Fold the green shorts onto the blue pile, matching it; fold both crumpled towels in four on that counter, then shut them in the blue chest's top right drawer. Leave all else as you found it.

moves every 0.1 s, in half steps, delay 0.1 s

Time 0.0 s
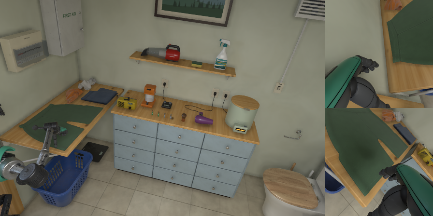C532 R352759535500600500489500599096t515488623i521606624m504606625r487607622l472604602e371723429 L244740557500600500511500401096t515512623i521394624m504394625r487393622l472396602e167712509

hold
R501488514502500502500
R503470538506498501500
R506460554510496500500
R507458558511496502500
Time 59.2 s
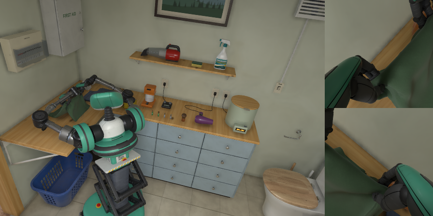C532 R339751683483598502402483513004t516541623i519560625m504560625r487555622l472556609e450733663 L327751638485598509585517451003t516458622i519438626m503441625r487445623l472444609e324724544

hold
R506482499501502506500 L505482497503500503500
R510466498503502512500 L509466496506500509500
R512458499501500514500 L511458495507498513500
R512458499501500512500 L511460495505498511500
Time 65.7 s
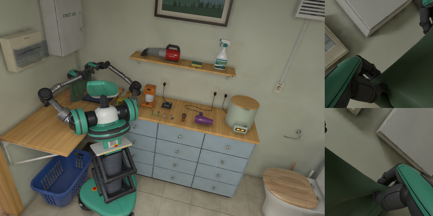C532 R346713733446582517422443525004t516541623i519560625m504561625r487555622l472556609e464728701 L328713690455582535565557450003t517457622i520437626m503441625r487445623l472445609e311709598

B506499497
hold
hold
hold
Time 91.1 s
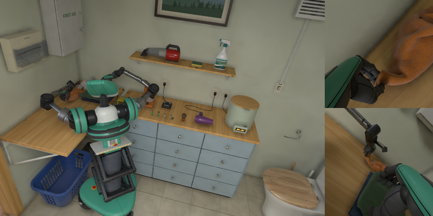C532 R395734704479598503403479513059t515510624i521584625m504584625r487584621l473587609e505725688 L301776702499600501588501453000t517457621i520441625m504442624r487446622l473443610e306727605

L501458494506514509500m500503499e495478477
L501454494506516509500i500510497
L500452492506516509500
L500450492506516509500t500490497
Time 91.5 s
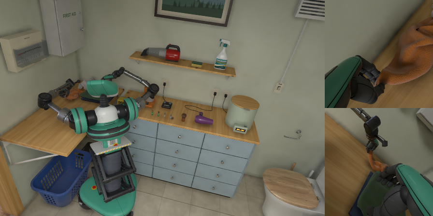C532 R395734704479598503403479513059t515510624i521584625m504584625r487584621l473587609e505725688 L300767701492600506582510443000t517457621i521441625m504442624r487446622l473444610e305723600

L500444492507516511500m501503499
L500446492506516509500
L501466494503510505500t500489496i500511497m500504499r500501500l500501500
L500488498i500512496
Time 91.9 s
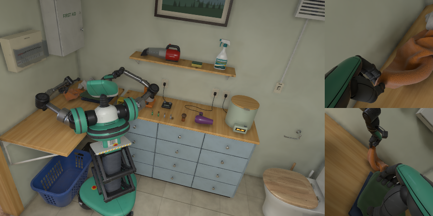C532 R395734704479598503403479513059t515510624i521584625m504584625r487584621l473587609e505725688 L300756699487598511575517436000t517457622i521441626m504443625r487446622l473444610e304721595

Lm500505498
Lt500488495i499512496r500501500l500501500
hold
Lr500501500
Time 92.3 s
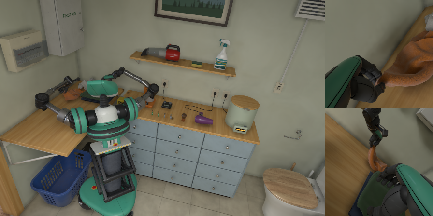C532 R395734704479598503403479513059t515510624i521584625m504584625r487584621l473587609e505725688 L300756699487599511575517436000t518457622i522441626m504444624r487448622l473446610e304721595

hold
Ll500501500
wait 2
B499500503
B497499511
B493499523
B489498535
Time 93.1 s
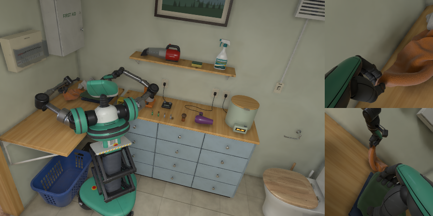C532 R393734703479598502403479511059t515510624i521584625m504584625r487584621l473587609e502725690 L298757696487599510576517438000t518457622i522441626m504444624r487448622l473446610e304721589

B486497545
B483497555
B481497563
B479495569
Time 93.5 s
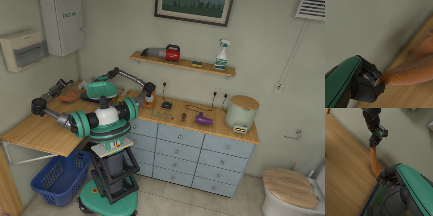C532 R378734689479598498402479494059t515510624i521584625m504584625r487584621l473587609e489725695 L286756666485599508586517452000t517457622i522441626m504444624r487448622l473446610e310721564

B478495574
B477495577
B477495577
B477495575
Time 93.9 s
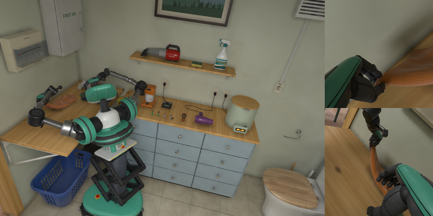C532 R362734667480598494406479471059t515510624i521584625m504584625r487584621l473587609e469725699 L278756624484599505595517473000t517457622i522442626m504443624r487448622l473446610e325721531

B478496571
B480496565
B483496557
Li499512496 B485497548
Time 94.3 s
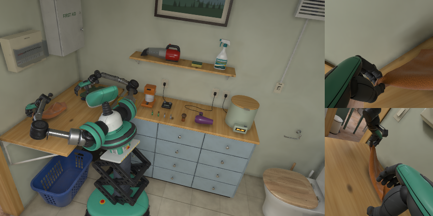C532 R354734648481598491413479455059t515510624i521584625m504584625r487584621l473587609e452725699 L279756590483599502598517490000t517457622i522442626m504443625r487448622l473446610e344721505

B488498538
B492499527
Lt501487495r500501500 B496499514
Lm500505499
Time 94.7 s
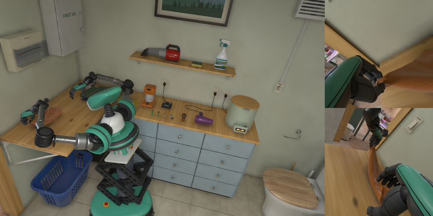C532 R351734637482598489418479446059t515510624i521584625m504584625r487584621l473587609e444725698 L282756572483598500598517500000t516457622i522442626m504443625r487448622l473446610e353721495

hold
Li498513495
Lt501486494m501505497r500501500l500501500
R502498498
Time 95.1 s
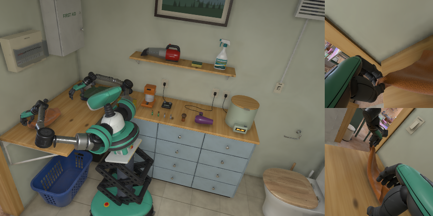C532 R351734637483598488418479446059t515510624i521584625m504584625r487584621l473587609e444725698 L282756572483599500599517500000t516457622i521442626m503444625r487449622l473446610e353721495

hold
hold
hold
hold
hold
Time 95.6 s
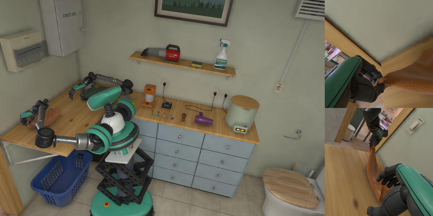C532 R351734637483598488418479446059t515510624i521584625m504584625r487584621l473587609e444725698 L282756572483599500599517500000t516457622i520442626m504443625r487449622l473447610e353721495

hold
L504498501 B501501500
L509498502 B503502500
L511500502 B505503500
L515502501 B507503500
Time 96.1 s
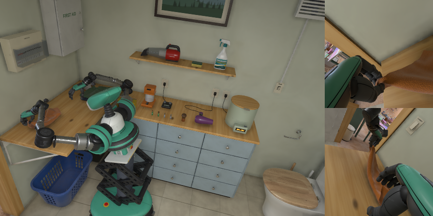C532 R350734637482598488418479446059t515510624i521584625m504584625r487584621l473587609e443725697 L283756572483598500598517500000t516457622i520442626m504443625r487449622l473447610e352721495

L519500502 B509504500
L524498505 B510506500
L526500506 B511507500
L528500504 B513507500
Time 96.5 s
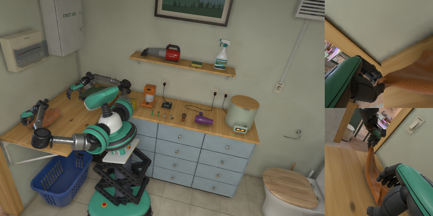C532 R344734636482598488418479446059t515510624i521584625m504584625r487584621l473587609e438725696 L283756572483598500598517500000t516457622i520442626m504443625r487450622l473447610e348721493

L528498504 B513507500
L528500508 B513507499
L532500507 B514507499
L530498505 B513507500
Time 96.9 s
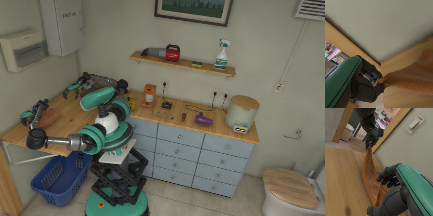C532 R338734635482598488418479446059t515510624i521584625m504584625r487584621l473587609e432725695 L283756572482598500598518500000t516457622i520442626m504443625r487450622l473447610e342720491

L526500504 B512507500
L525498502e504488501 B511506500
L521498503e504490499 B510505500
L520500506 B508505500
